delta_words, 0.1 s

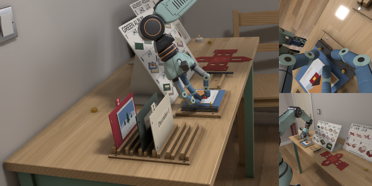R 132 448 1098, 50 85 -17, -81 53 25, 29, tips 0 -21 147, 18 10 147, -21 15 149. Base. Camera 503, -4 35 93, 99 11 0

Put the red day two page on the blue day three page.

R left 10 up 14 near 2 tipnear 3 ccw 1 tipleft 7 close 10t500504499i496498499m507494497 B500500500
